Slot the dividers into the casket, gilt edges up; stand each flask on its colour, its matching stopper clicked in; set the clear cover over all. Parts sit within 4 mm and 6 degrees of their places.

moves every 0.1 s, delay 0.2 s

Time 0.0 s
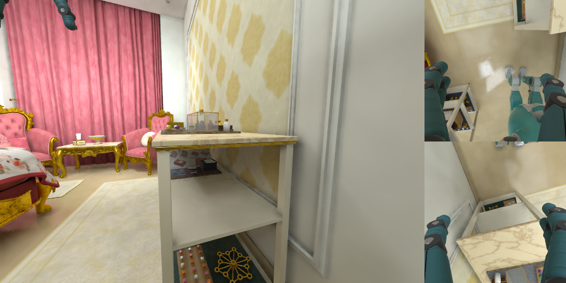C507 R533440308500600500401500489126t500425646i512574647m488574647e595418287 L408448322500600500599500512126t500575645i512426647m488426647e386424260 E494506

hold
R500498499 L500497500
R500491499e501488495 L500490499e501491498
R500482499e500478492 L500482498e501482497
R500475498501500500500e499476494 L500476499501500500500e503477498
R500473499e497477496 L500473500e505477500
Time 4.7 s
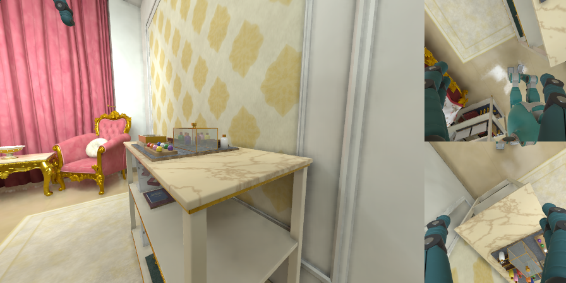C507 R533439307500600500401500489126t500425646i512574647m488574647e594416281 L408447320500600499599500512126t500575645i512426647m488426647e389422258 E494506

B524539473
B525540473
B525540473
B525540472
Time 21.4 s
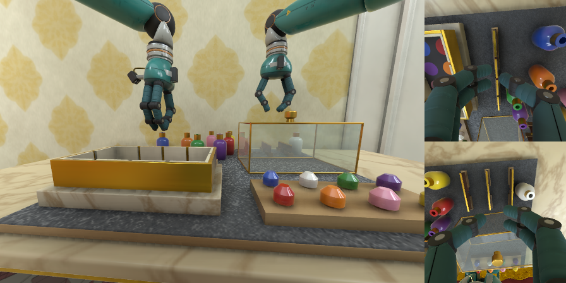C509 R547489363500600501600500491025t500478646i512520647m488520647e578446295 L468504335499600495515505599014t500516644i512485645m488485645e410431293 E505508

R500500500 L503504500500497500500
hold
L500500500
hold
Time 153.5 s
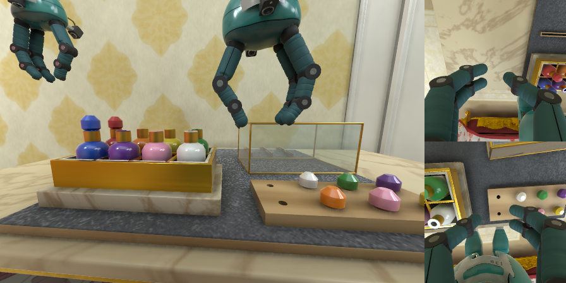C509 R517499295506600500600494493039t500471645i512528647m488528646e588433286 L414475324500600500600500492022t500520645i512481646m488481647e375440265 E505508

R518519499
R508513500
R503507500
hold
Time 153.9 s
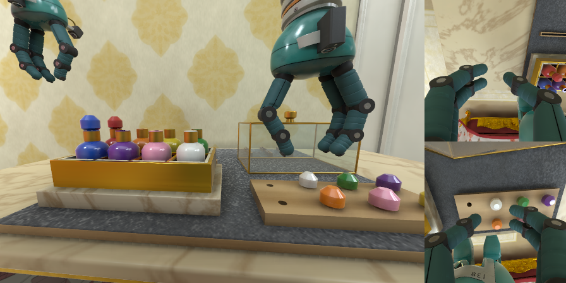C509 R531508295506600500600494493039t500471645i512528647m488528646e601438282 L414475324500600500600500492022t500520645i512481646m488481647e375440265 E505508

hold
hold
R499508502499500499500t500504500i500495500m500496500
R498516504
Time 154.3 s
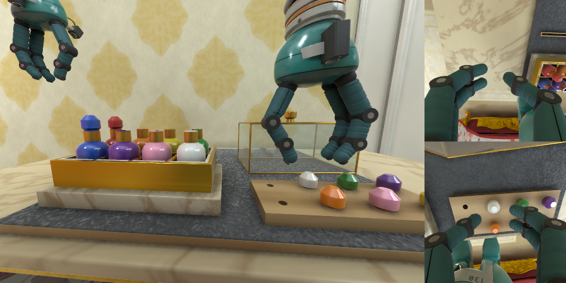C509 R532510295507600500600493493039t500471645i512528647m488528646e601439282 L414475324500600500600500492022t500520645i512481646m488481647e375440265 E505508

R498518503t500504500i500495500m500496500
R500515501t500504500i500495500m500496500
R501510499t500504500i500495500m500496500
R500505500t500504500i500495500m500496500
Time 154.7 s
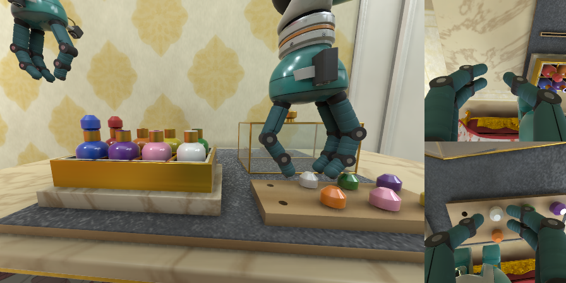C509 R531516296507600499599492493031t500476645i512523647m488524646e600442284 L414475324500600500600500492022t500520645i512481646m488481647e376440265 E505508

R499503500t500504500i500495500m500496500
Rt500504500i500495500m500496500
R500500500t500504500i500495500m500496500
Rt500504500i500495500m500496500
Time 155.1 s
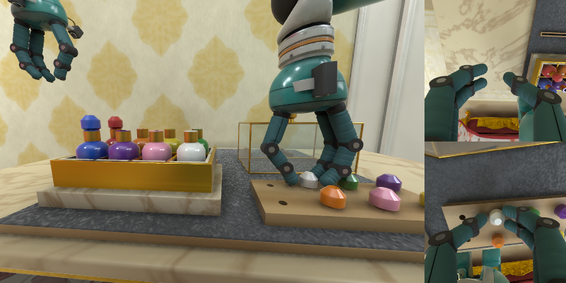C509 R531518296507600499599493493022t500480645i512518647m488520646e600444285 L414475324500600500600500492022t500520645i512481646m488481647e376440265 E505508

Rt500504501i500498500m500496501
R500499500t500499500i500500499m500499500
R500495500t500511495i500489496m500491497
R499489500t500523488i500480491m500482492
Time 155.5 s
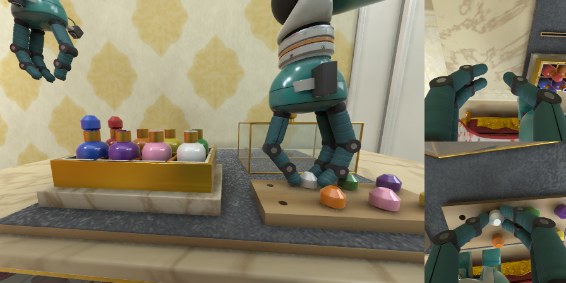C509 R531518296507600499599493493015t500483646i512515647m488516647e600444285 L414475324500600500600500492022t500520645i512481646m488481647e376440265 E505508

R494483500t500524488
R487479500m500483493
R476476500e478484506
R466474500t500523488i500481492m500482492
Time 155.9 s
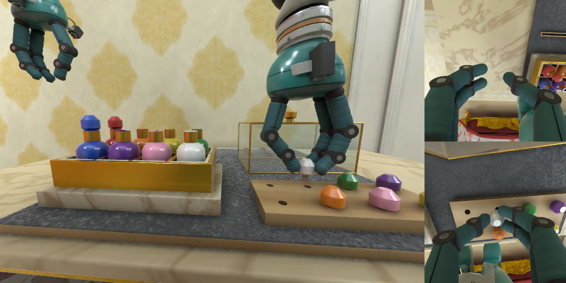C509 R529513296507600499599493493010t500486644i512512646m488514646e599442285 L414475324500600500600500492022t500520645i512481646m488481647e375440265 E505508

R460474499t500521489i500482492m500483492
R457475499501500500500t500523488i500481491m500481491
R456476500
R456478500e458486504
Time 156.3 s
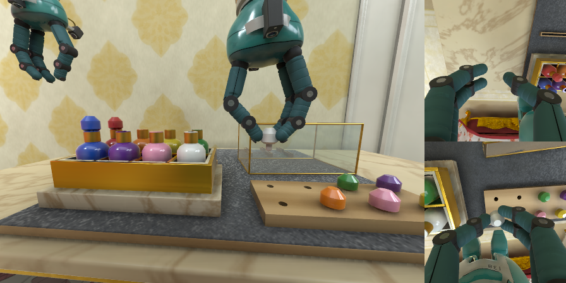C509 R514502295507600499599493493010t500486644i512512646m488514646e587435288 L414476324500600500600500492022t500520645i512481646m488481647e376440265 E505508

R460481499i500481492
R466483499t500526486i500479490m500479490
R475488500t500528484i500477489m500477489
R485494500t500526486i500479490m500479490
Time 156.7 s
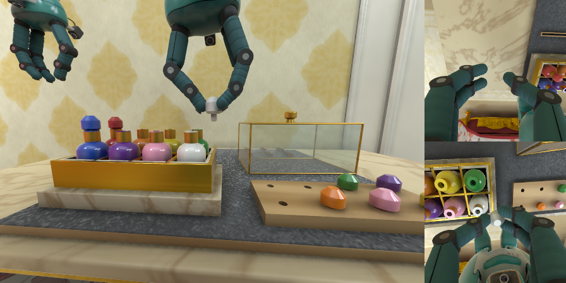C509 R495492294508600499599492493010t500486644i512512646m488514646e568430290 L414476324500600500600500492022t500520645i512481646m488481647e376440265 E505508

R494498500t500528484i500477489m500477489
R498499500
Rt500525487i500480490m500480490
Rt500521489i500482492m500482492
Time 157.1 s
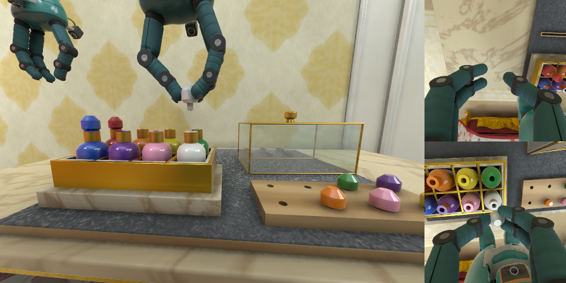C509 R489490294507600499599493493010t500486644i512511646m488514646e561428290 L414476324500600500600500492022t500520645i512481646m488481647e376440265 E505508

R501502501t500525487i500479490m500479490
R501510502t500528484i500477489m500476488
R500518503t500524488i500482492m500479491
R500517501t500525487i500481491m500478490
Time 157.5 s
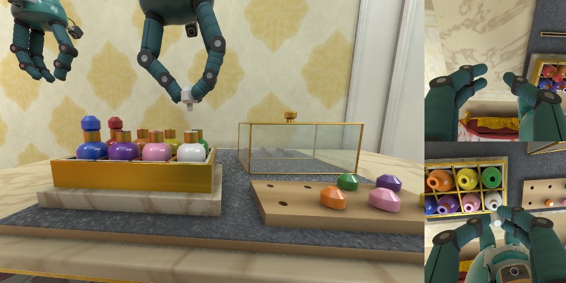C509 R489490294507600499600493493009t500486644i512510646m488515646e561429290 L414476324500600500600500492022t500520645i512481646m488481647e376440265 E505508

R500511499t500527486i500480490m500477489
R500507498t500528484i500479489m500475487
R500505499t500529483i500478488m500473486
hold
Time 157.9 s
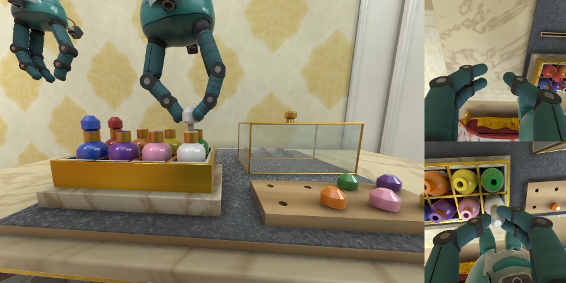C509 R489497295507600499600493493009t500487644i512510646m488515646e561432292 L414476324500600500600500492022t500520645i512481646m488481647e376440265 E505508

hold
hold
R500505500
R500510500
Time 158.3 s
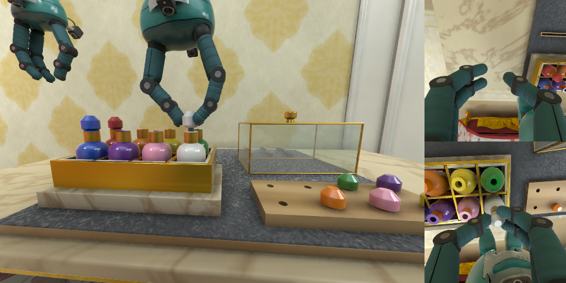C509 R489498295507600499600493493008t500487644i512510646m488515646e561432292 L414476324500600500600500492022t500520645i512481646m488481647e376440265 E505508

R500510500
R501512500t500528484i500479489m500474487
R501512500t500528483i500477488m500475488
R501510500
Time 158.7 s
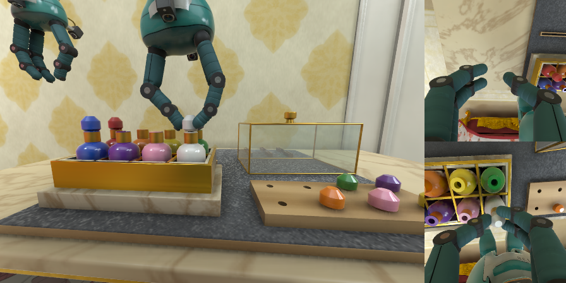C509 R489499295507600500600493493008t500487643i512509645m488516646e561433293 L414476324500600500600500492022t500520645i512481646m488481647e375441265 E505508

R501505500e500498499
R501500499
R501496500
R500494500
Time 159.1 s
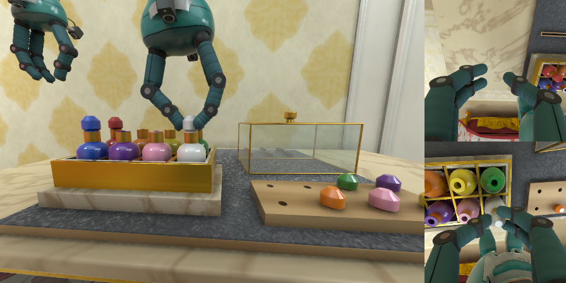C509 R489499295507600499600493493008t500488643i512510645m488516646e560433292 L414476324500600500600500492022t500520645i512481646m488481647e375440265 E505508

R500495500
hold
R500499500
hold
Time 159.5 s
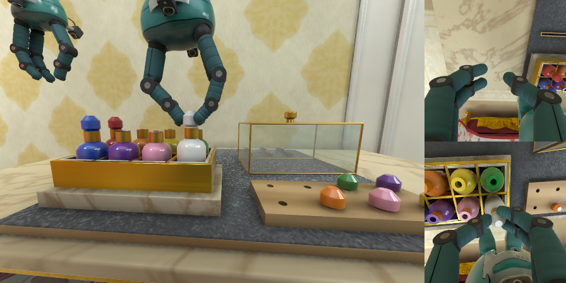C509 R490498295507600499600493493008t500488643i512510645m488516646e561432292 L414476324500600500600500492022t500520645i512481646m488481647e376440265 E505508

R500500500t500522489i500482492m500480492
R499503501t500508497i500494498m500493498
R499505501t500499500i500501500m500501500
Rt500498500i500502500m500502500
Rt500498499i500503499m500502499
Rt500497500i500504500m500503500
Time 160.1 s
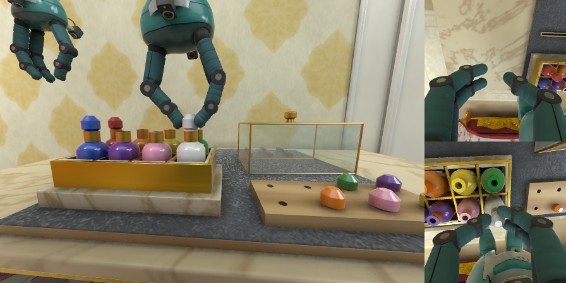C509 R489499295507600499600493493011t500486644i512511646m488518647e560432292 L414476324500600500600500492022t500520645i512481646m488481647e376440265 E505508

Rt500487501i500517501m500510500
Ri500517500m500510500
R500498500t500491501i500511500m500506500
R500494500i500504500m500501500
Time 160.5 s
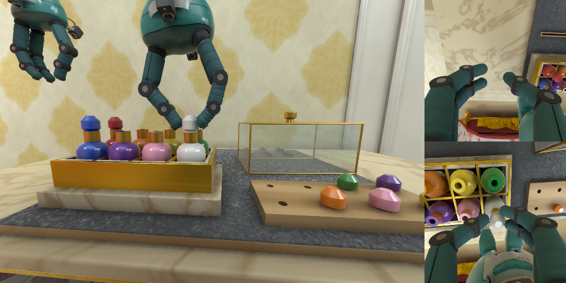C509 R489499295507600499600493493017t500483644i512514646m488521646e560432292 L414476324500600500600500492022t500520645i512481646m488481647e375440265 E505508

R500489500t500499501
R500482500
R502478500
R509482500
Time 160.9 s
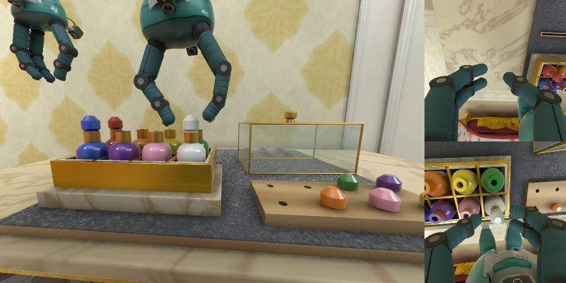C509 R489496295507600499600493493039t500472645i512528646m488528646e560431292 L414476324500600500600500492022t500520645i512481646m488481647e375440265 E505508

R518490500
R530500499
R540507498
R545512498e544505492
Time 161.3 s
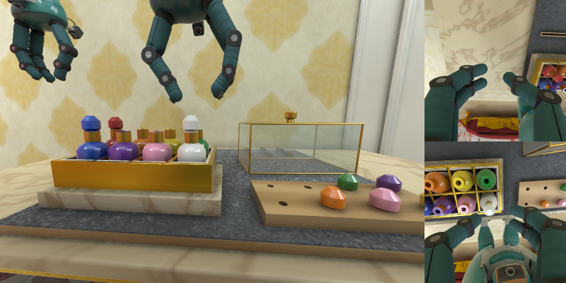C509 R493489295507600499600493493039t500472646i512528646m488528646e565428290 L414476324500600500600500492022t500520645i512481646m488481647e376440265 E505508

R546516498e545507490
R546519498e544511489
R546520498e544512486
R545521497499500500500
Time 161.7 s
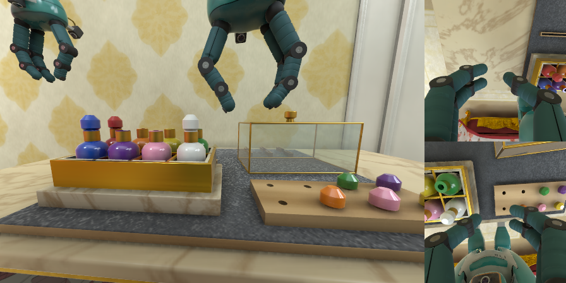C509 R512493295507600500600493493039t500472646i512528646m488528646e584431287 L414475324500600500600500492022t500520645i512481646m488481647e375440265 E505508

R544522497
R540521498
R534519498
R523514499
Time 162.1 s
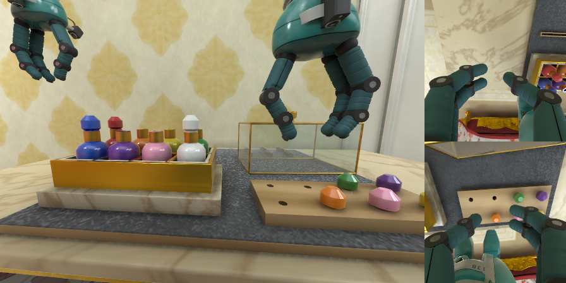C509 R533503294507600499600493493039t500472646i512528646m488528646e603437280 L414475324500600500600500492022t500520645i512481646m488481647e375440265 E505508

R513509499
R506505500
hold
hold
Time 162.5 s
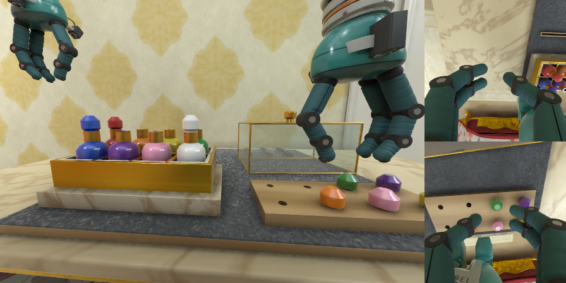C509 R543509294507600500600493493039t500472646i512528646m488528646e612442274 L414475324500600500600500492022t500520645i512481646m488481647e375440265 E505508

hold
R500508502t500505500i500496500m500495500
R500517504e498504504
R500519504t500505500i500496500
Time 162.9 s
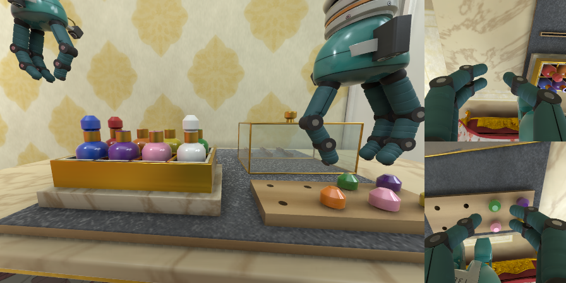C509 R544510294507600500600493493039t500472646i512528646m488528646e612442274 L414475324500600500600500492022t500520645i512481646m488481647e376440265 E505508

R500515502t500505500i500496500m500495500
R500510500t500505500i500496500
R500506499t500505500i500496500m500496500
Rt500505500i500496500m500495500
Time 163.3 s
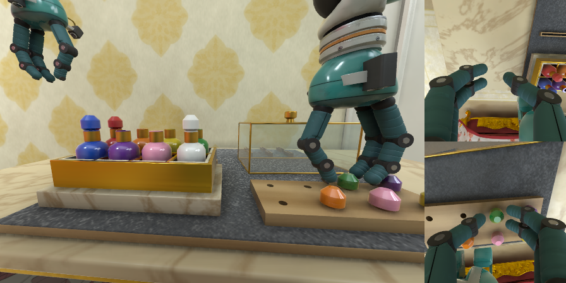C509 R544517295507600500599493493026t500479646i512523646m488522646e612445276 L414475324500600500600500492022t500520645i512481646m488481647e376440265 E505508

Rt500505500i500496500
Rt500505500i500496500m500495500
Rt500505500i500496500m500495500
Rt500501499i500500501m500499500
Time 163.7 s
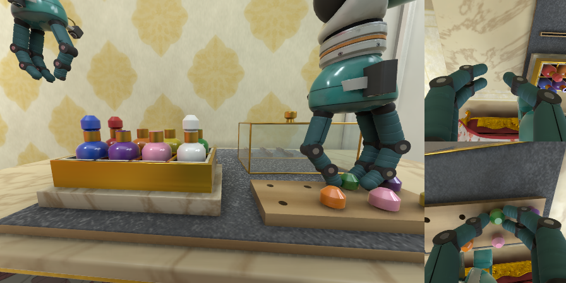C509 R544519295507600500600493493016t500485646i512518646m488517647e612445276 L414475324500600500600500492022t500520645i512481646m488481647e376440265 E505508

R500499500t500513494i500491497m500491496
R500495500t500525486i500481492m500481491
R499489501t500532480i500474487m500474487
R494484502
R486481504i500475488
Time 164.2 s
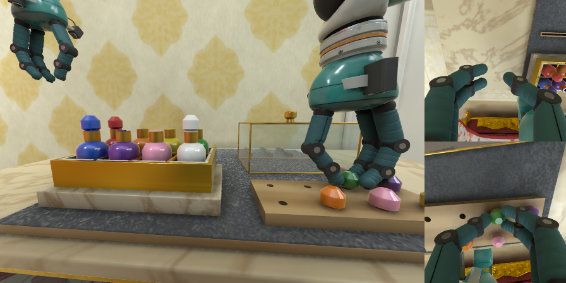C509 R544518295507600500600493493012t500486645i512517647m488515646e612445276 L414475324500600500600500492022t500520645i512481646m488481647e376440265 E505508

R473478506t500530482
R463477509e466486520
R458478510e462485520
R456479510e459487519
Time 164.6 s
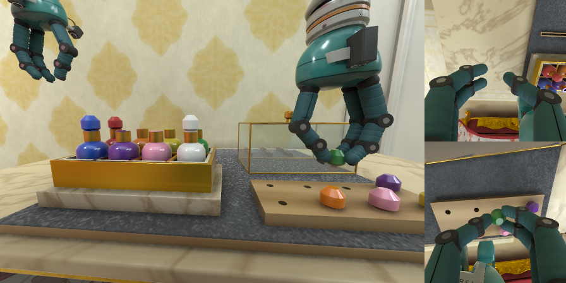C509 R538509297507600500600493493010t500488644i512516646m488515646e606441279 L414475324500600500600500492022t500520645i512481646m488481647e375440265 E505508

R455480511e457489517
R454481511e456491515
R454482511e456492512
R454482511e455491508
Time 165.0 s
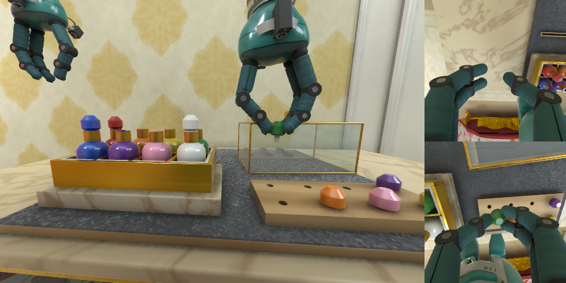C509 R521501300507600499600493493010t500488644i512516646m488515646e588435287 L414475324500600500600500492022t500520645i512481646m488481647e376440265 E505508

R458484510
R463486508501500500500
R473490506
R484495504
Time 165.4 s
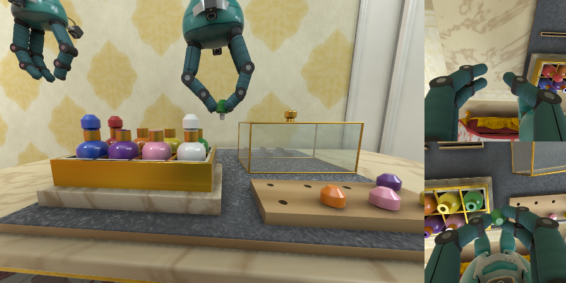C509 R498492305507600499600493493010t500488644i512516646m488515646e568432291 L414475324500600500600500492022t500520645i512481646m488481647e376440265 E505508

R493498502
hold
hold
hold
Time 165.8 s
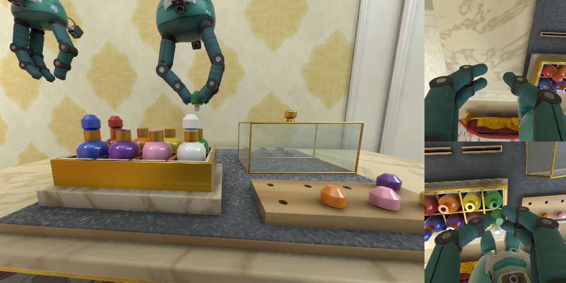C509 R490489306507600499599493493010t500488644i512516646m488515646e560431292 L414475324500600500600500492022t500520645i512481646m488481647e376440265 E505508

R500511501
R500521502t500529483i500474487
R500519500500500499500
R500511499
R500507498
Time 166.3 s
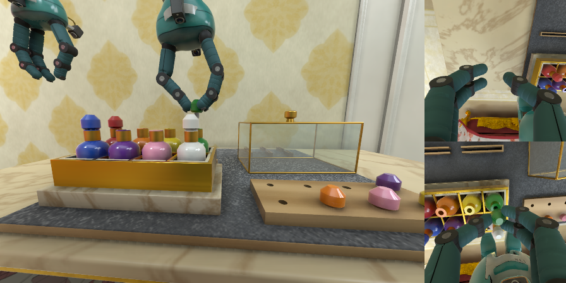C509 R490494307507600499600493493010t500488644i512516646m488515646e560433293 L414475324500600500600500492022t500520645i512481646m488481647e376440265 E505508

R500505499
hold
hold
hold
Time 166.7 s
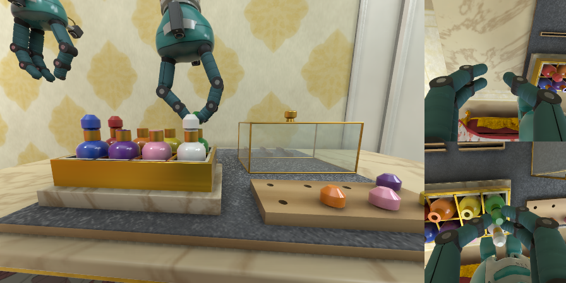C509 R490497306508600500599492493010t500488644i512516646m488515646e560435294 L414475324500600500600500492022t500520645i512481646m488481647e376440265 E505508

R500505500
R501510501
R501510501
R500512500
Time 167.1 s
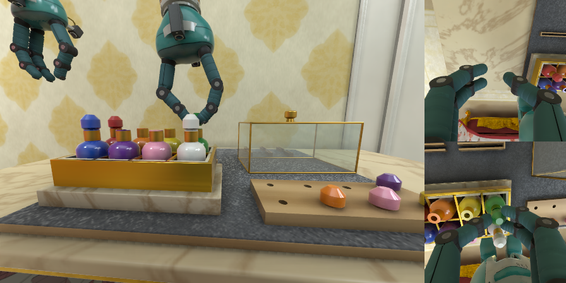C509 R490498306508600500599492493010t500488644i512516646m488515646e560435294 L414475324500600500600500492022t500520645i512481646m488481647e376440265 E505508

hold
R501510500t500530482i500476489
R501505500
R501499500
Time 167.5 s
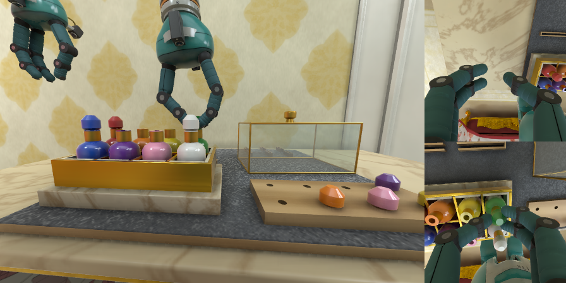C509 R490499307508600500599492493010t500489644i512516645m488514645e559436294 L414475324500600500600500492022t500520645i512481646m488481647e376440265 E505508

R500496500
R500494500
R500495500
hold
